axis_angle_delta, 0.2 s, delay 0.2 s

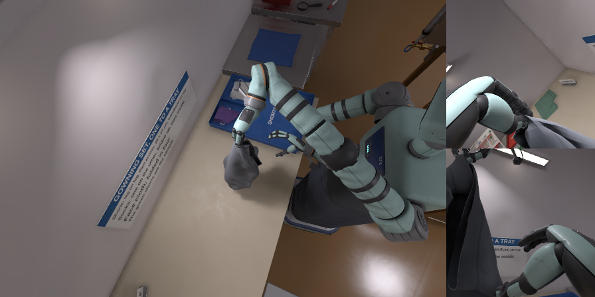R 426 20 406, 83 27 -49, 55 -61 57, 69, tips 12 -1 105, 18 80 105, 3 80 105. L 548 117 603, 7 34 -94, -20 -92 -34, 0, tips 4 -32 103, 17 -37 103, 4 -46 106. Base. Camera 466 384 1213, 18 -35 -92, -96 -25 -10

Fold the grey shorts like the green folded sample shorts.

right position: 0.4 3.8 -0.2; rotation: 0.16 0.11 -0.98 7.3; thumb: 0.0 0.0 0.0; index: 0.0 -0.1 0.0; middle: 0.0 0.0 0.0
left position: -0.1 0.2 0.1; rotation: -0.97 -0.15 0.19 0.1; thumb: 1.5 -4.0 -2.5; index: -0.3 2.1 -1.5; middle: 0.0 1.8 -1.1
base: 0.0 0.0 0.0
